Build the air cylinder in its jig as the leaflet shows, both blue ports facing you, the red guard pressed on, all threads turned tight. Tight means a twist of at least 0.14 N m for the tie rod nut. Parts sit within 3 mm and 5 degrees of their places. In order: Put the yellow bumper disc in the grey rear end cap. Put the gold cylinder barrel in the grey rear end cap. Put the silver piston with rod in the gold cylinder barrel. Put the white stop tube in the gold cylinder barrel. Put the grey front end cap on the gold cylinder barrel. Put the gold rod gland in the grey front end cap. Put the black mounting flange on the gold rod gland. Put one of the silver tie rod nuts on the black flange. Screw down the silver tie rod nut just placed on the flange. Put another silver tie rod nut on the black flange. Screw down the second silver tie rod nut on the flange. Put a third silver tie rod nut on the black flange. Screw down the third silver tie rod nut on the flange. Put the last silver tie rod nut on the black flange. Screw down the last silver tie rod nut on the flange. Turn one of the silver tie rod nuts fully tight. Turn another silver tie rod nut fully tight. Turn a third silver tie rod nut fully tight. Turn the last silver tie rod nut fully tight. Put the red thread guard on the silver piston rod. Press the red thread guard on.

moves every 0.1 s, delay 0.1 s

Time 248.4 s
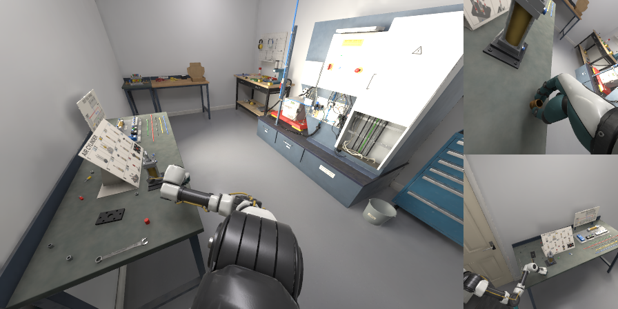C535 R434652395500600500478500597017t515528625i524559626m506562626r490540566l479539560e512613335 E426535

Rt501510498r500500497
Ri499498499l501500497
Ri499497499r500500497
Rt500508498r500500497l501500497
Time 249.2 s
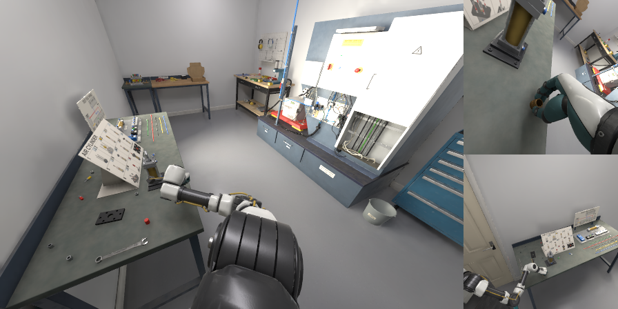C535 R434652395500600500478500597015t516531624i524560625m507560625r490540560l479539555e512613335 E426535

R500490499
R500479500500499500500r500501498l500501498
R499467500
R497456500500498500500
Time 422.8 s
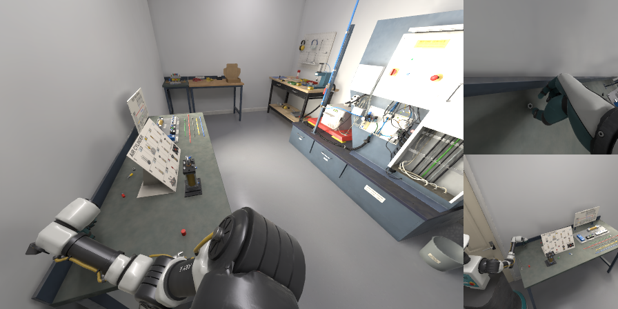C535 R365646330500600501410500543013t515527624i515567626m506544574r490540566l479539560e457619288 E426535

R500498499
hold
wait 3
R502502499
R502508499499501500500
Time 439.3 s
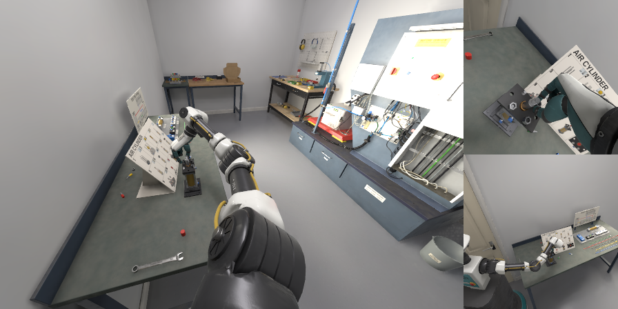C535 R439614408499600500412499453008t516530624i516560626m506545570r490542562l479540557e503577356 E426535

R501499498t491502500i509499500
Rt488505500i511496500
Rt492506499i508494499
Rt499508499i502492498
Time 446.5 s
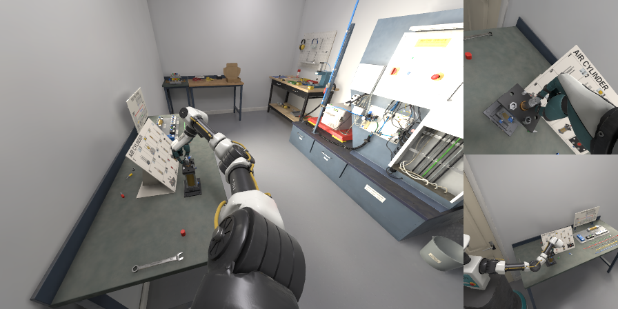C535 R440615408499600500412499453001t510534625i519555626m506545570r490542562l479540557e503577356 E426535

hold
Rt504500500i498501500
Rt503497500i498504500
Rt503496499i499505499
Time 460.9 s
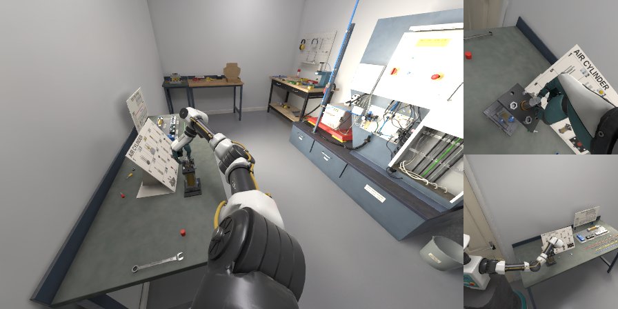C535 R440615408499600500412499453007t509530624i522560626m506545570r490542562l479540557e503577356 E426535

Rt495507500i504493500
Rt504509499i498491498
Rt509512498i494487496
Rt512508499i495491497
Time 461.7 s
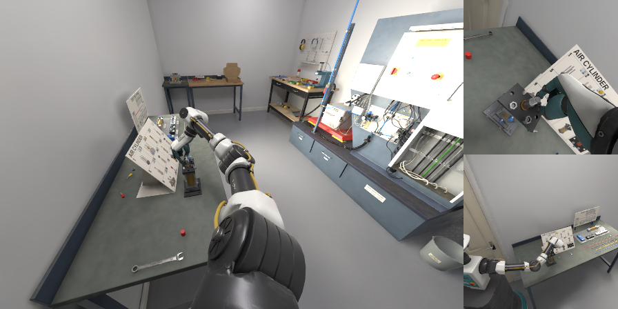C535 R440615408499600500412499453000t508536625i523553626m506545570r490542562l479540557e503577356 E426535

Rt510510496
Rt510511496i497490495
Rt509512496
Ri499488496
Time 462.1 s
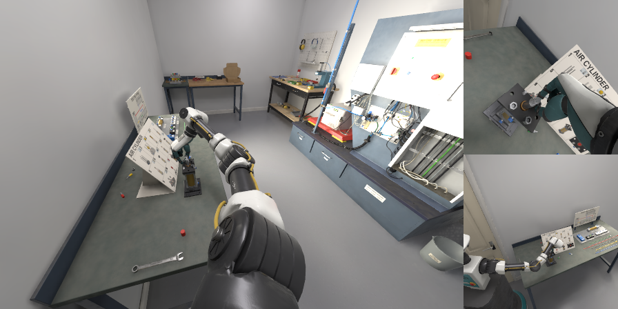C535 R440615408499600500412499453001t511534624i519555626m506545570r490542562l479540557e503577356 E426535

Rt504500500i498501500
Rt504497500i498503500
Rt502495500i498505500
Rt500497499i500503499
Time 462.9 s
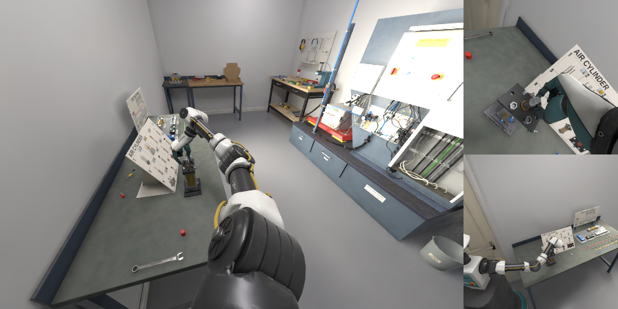C535 R440615408499600500412499453007t508530624i523560626m506545570r490542562l479540557e503577356 E426535

Rt500509500i500492499
Rt507511498i495489497
Rt510512498i494487496
Rt511507499i496492498
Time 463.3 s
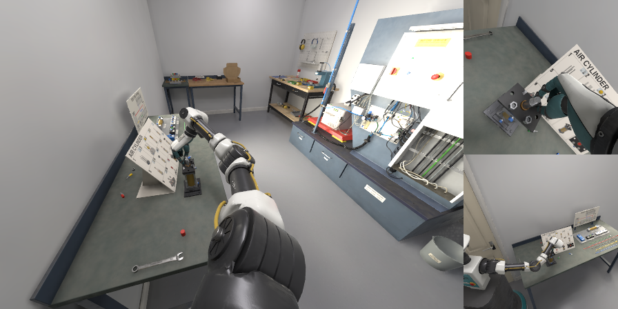C535 R440615408499600500412499453000t505538624i524552626m506545570r490542562l479540557e503577356 E426535

Rt511507499
Rt511508498i497492496
Rt510509497i497491496
Rt510510496
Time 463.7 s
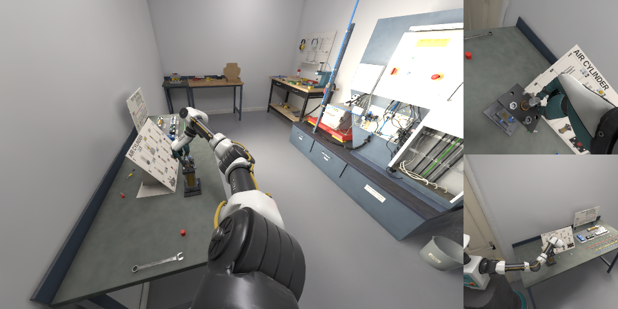C535 R440615408499600500412499453000t508535625i522553626m506545570r490542562l479540557e503577356 E426535

Rt510511496i497490495
Ri497489495
Rt509513496
hold
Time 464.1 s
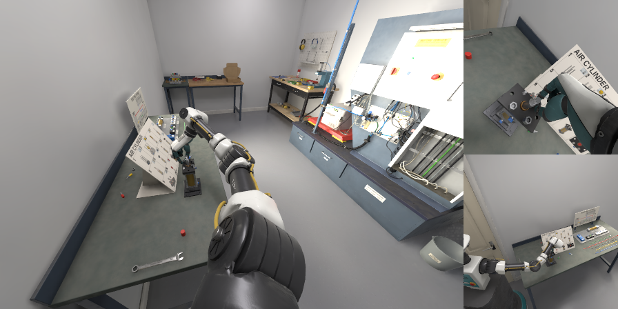C535 R440615408499600500412499453002t512534624i518555626m506545570r490542562l479540557e503577356 E426535

Rt504499499i499502500
Rt503496499i499505500
Rt501496500
Rt496497500i502503500
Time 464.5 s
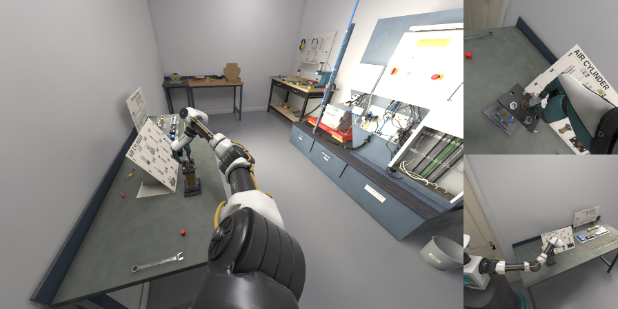C535 R440615408499600500412499453007t516530624i516559626m506545570r490542562l479540557e503577356 E426535

Rt491500500i507500500
Rt489504500i511496500
Rt490506500i509495500
Rt497508500i503493499
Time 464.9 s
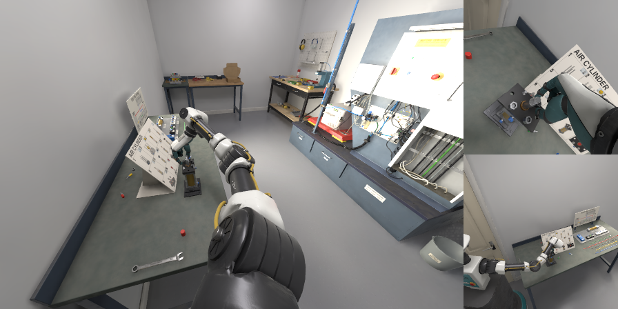C535 R440615408499600500412499453006t506531624i525558626m506545570r490542562l479540557e503577356 E426535

Rt505510499i497490498
Rt510512498i494487496
Rt511507499i495491498
hold
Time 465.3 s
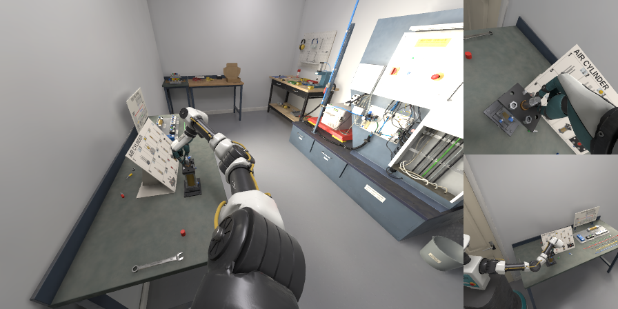C535 R440615408499600500412499453000t506538624i524552626m506545570r490542562l479540557e503577356 E426535

Rt510507498
Rt510509497i497492496
Rt510510497i497491496
Rt511511496i497491495
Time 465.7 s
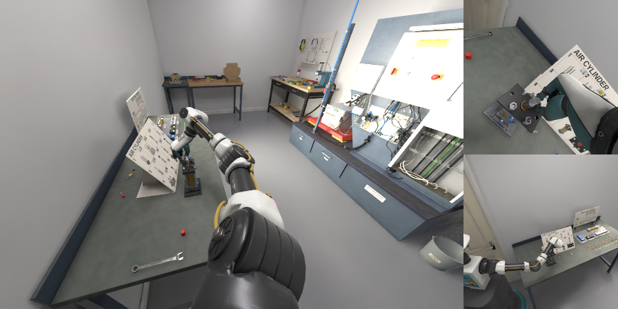C535 R439615408499600500412499453000t509534625i521552626m506545570r490542562l479540557e503577356 E426535

Rt510513496
Ri498490495
Rt508513496
Rt504499500i498501500
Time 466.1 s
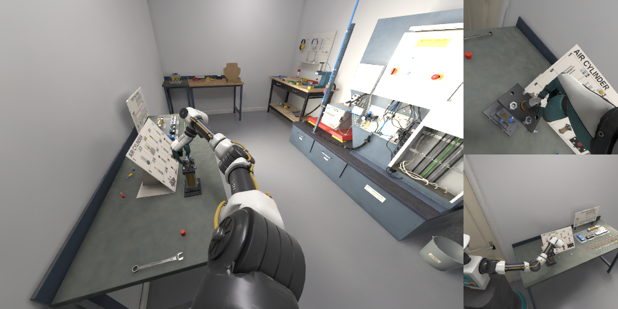C535 R440615408499600500412499453002t513534624i517556626m506545570r490542562l479540557e503577356 E426535

Rt503497500i499503500
Rt502496500i499505500
Rt498497500i501503500
Rt493499500i506501500
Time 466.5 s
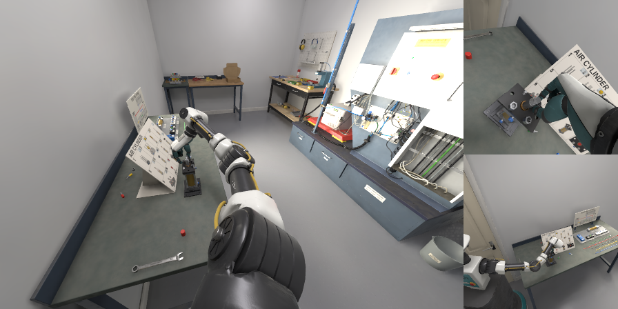C535 R440615408499600500412499453007t516530625i516560626m506545570r490542562l479540557e503577356 E426535

Rt489503500i510497500
Rt489506500i510495500
Rt495507499i506494499
Rt502509499i499492498
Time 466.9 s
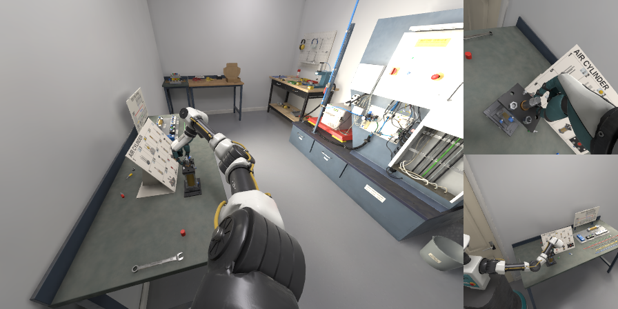C535 R440615408499600500412499453001t504534625i527556626m506545570r490542562l479540557e503577356 E426535

Rt509511498i495488497
Rt510511498i494488496
Rt510507499i496492498
Rt510507499
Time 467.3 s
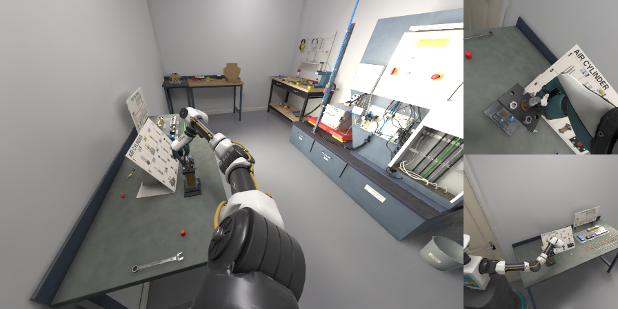C535 R440615408499600500412499453000t506537624i524552626m506545570r490542562l479540557e503577356 E426535

Rt511508498i497492497
Rt511509497i497491496
Ri496491495
Rt510511496
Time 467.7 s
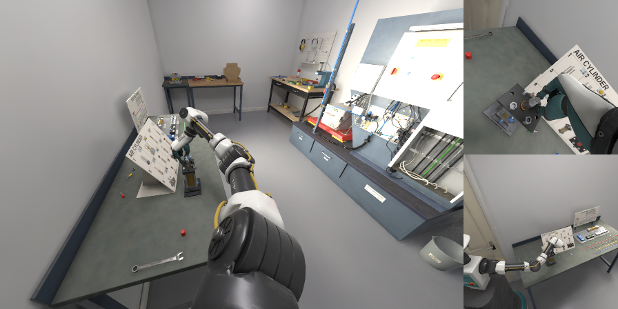C535 R440615408499600500412499453000t510534625i521554626m506545570r490542562l479540557e503577356 E426535

R501499498i497489495
Rt508513496
Ri500488496
Rt503499499i500502500
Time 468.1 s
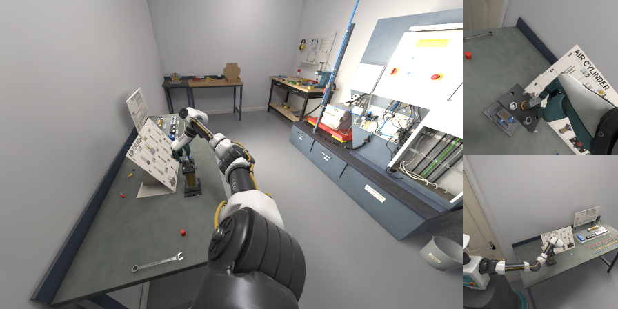C535 R439615408499600500412499453002t514533625i516556626m506545570r490542562l479540557e503577356 E426535

Rt502496499i499505500
Rt501496500i500504500
Rt496497500i504502500
Rt491501500i509499500
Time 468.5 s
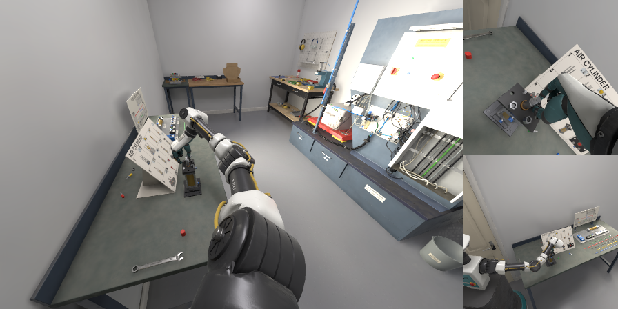C535 R440615408499600500412499453008t515529624i517560626m506545570r490542562l479540557e503577356 E426535

Rt488505500i511496500
Rt491507500i507494500
Rt498508500i501493499
Rt506510499i496489497
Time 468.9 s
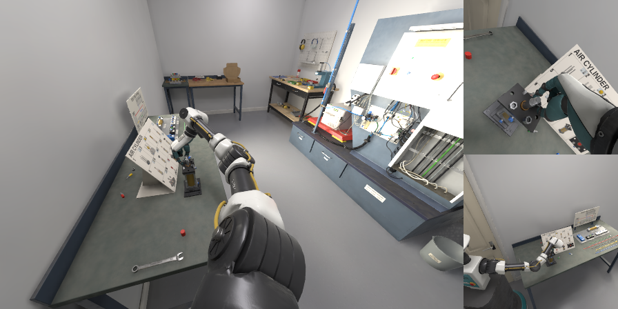C535 R440615408499600500412499453001t504534624i527556626m506545570r490542562l479540557e503577356 E426535

Rt510511498i494488496
Rt511507499i496492498
hold
Rt510507498i497492497
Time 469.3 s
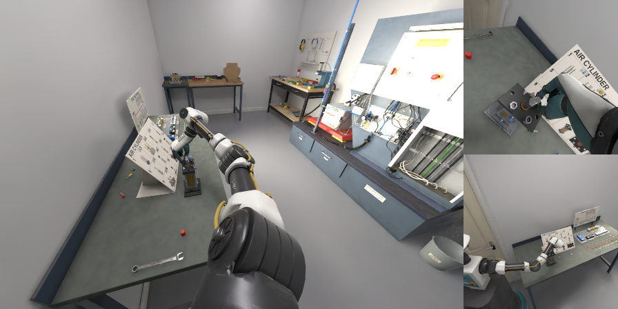C535 R439615408499600500412499453000t507536625i523553626m506545570r490542562l479540557e503577356 E426535

Rt510509497i496491496
Ri496491495
Rt510511496
Rt510512496i498489496
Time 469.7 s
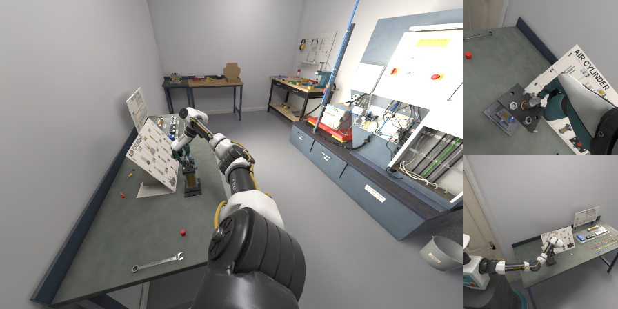C535 R440615408499600500412499453001t510534625i519555626m506545570r490542562l479540557e503577356 E426535

hold
hold
Rt503499500i499501500
Rt502496499i499504499
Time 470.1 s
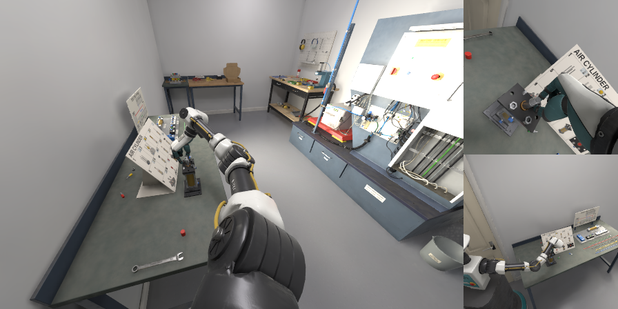C535 R439615408499600500412499453003t514533625i516557627m506545570r490542562l479540557e503577356 E426535

Rt502495499i499505499
Rt498497499i502503499
Rt493500500i507501500
Rt488504500i510497500
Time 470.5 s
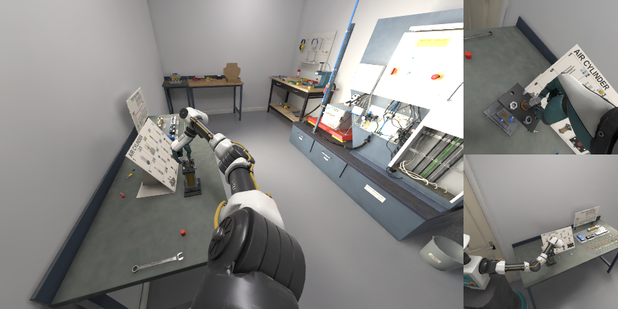C535 R440615408499600500412499453009t515529624i517560626m506545570r490542562l479540557e503577356 E426535

Rt489506500i510495500
Rt495507500i504493500
Rt504509500i498490499
Rt509512499i494487497
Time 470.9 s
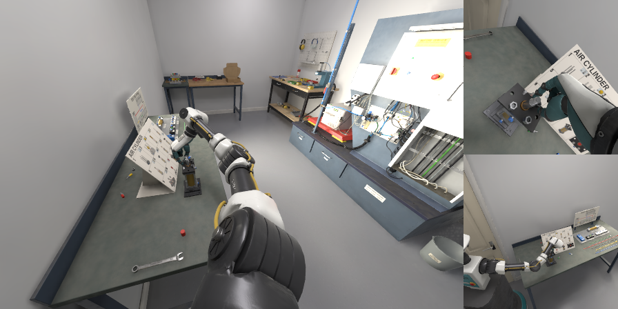C535 R440615408499600500412499453000t504536624i526553626m506545570r490542562l479540557e503577356 E426535

Rt512508499i495490497
hold
Ri496492496
Rt510508498
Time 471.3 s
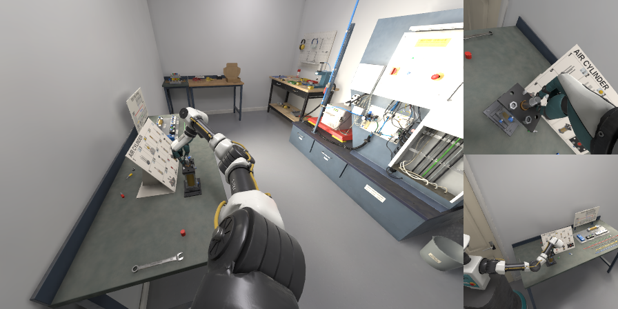C535 R439615408499600500412499453000t508536625i524552626m506545570r490542562l479540557e503577356 E426535

Rt510509497i496491496
Rt510511496
Ri497490496
Rt509512495
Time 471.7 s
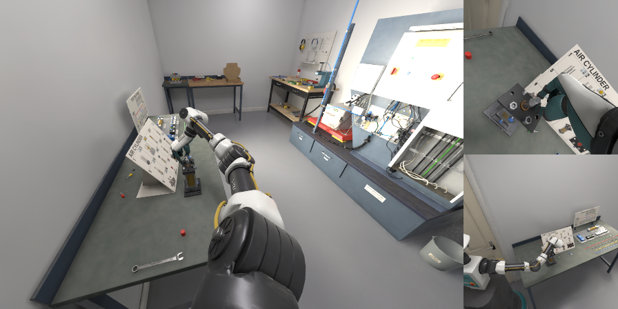C535 R439615408499600500412499453001t510534624i520555626m506545570r490542562l479540557e503577356 E426535

Ri499488495
Rt504500500i498501500
Rt503497500i498503500
Rt503496500i498505500
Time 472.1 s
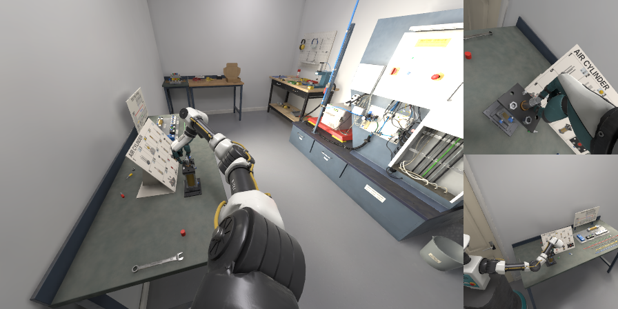C535 R440615408499600500412499453004t515532624i516558627m506545570r490542562l479540557e503577356 E426535

Rt500497499i500503499
Rt495498500i505502500
Rt489502500i509498500
Rt488505500i510495500
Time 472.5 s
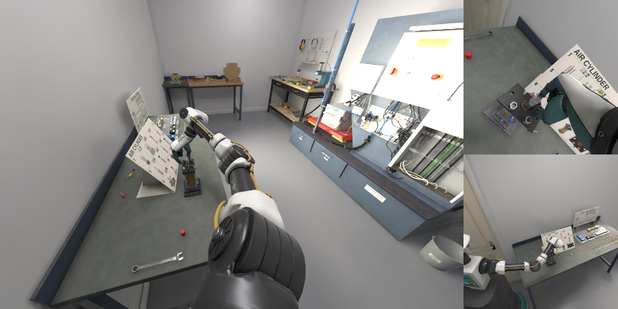C535 R440615408499600500412499453008t511529624i521560626m506545570r490542562l479540557e503577356 E426535

Rt493507500i507494499
Rt501509500i501492499
Rt508511499i496489497
Rt510512498i494487496
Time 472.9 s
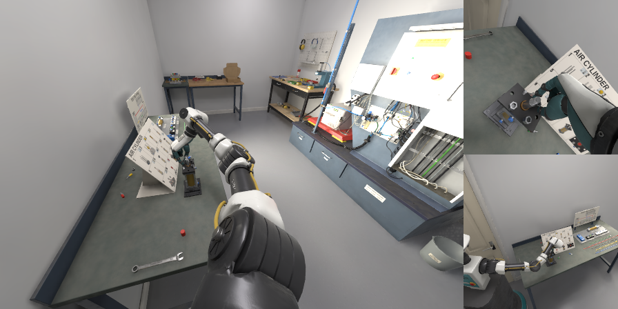C535 R440615408499600500412499453000t505537624i526552625m506545570r490542562l479540557e503577356 E426535

Rt511507499i496492497
Ri496493497
Rt511507498
R501499497t511509497i496492496
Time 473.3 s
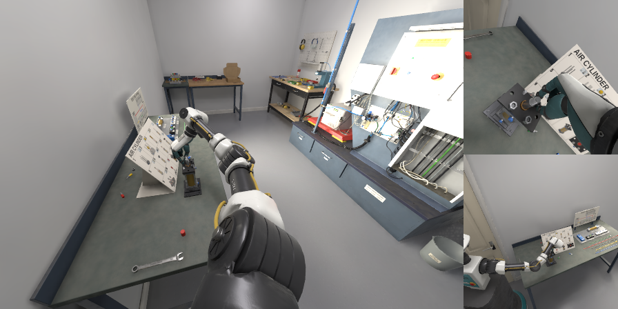C535 R440615408499600500412499453000t508536625i524552626m506545570r490542562l479540557e503577356 E426535

Ri496491496
Rt510511496i496490496
hold
Rt509513496
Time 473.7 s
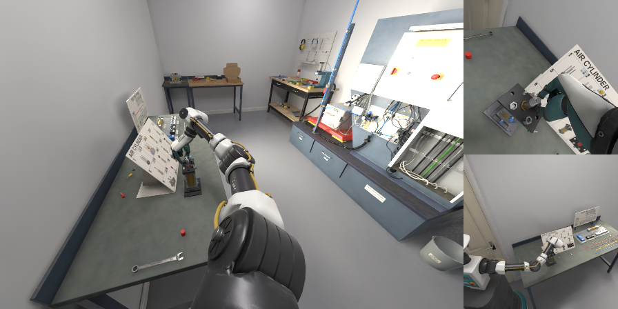C535 R440615408499600500412499453001t511534625i519555626m506545570r490542562l479540557e504577356 E426535

hold
Rt503499500i498502500
Rt503496500i498505500
Rt502495499
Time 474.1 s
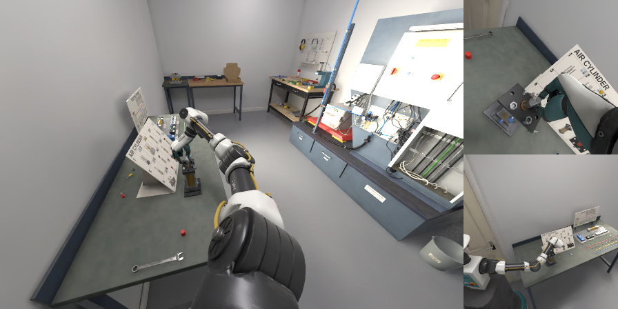C535 R440615408499600500412499453004t514532625i516557626m506545570r490542562l479540557e504577356 E426535

Rt497497499i503503499
Rt491500500i508500500
Rt488504500i510497500
Rt490506500i509495500
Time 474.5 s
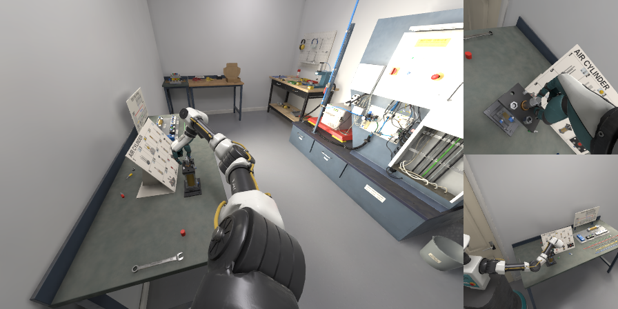C535 R440615408499600500412499453007t508530624i523560626m506545570r490542562l479540557e504577356 E426535

Rt497508500i503493499
Rt505510499i497490498
Rt510512498i494487496
Rt511508499i495491498
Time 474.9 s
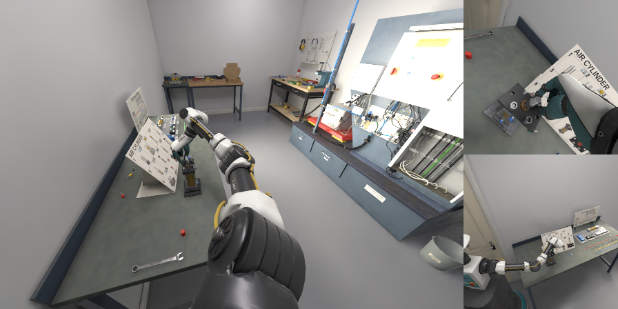C535 R440615408499600500412499453000t505538624i525552625m506545570r490542562l479540557e504577356 E426535

Rt511507499
Ri497492497
Rt510509498i497491496
Rt510510497
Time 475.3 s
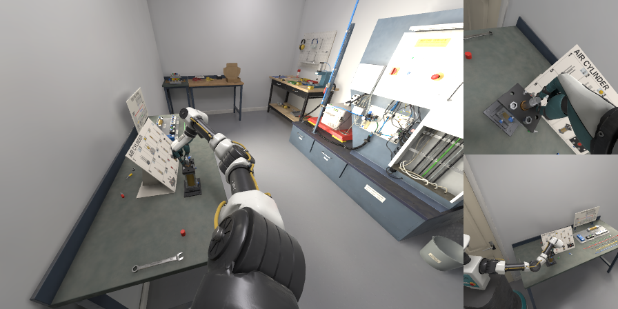C535 R440615408499600500412499453000t508535625i522553626m506545570r490542562l479540557e504577356 E426535

Rt511511496i497491495
Ri497490495
hold
Ri499488496
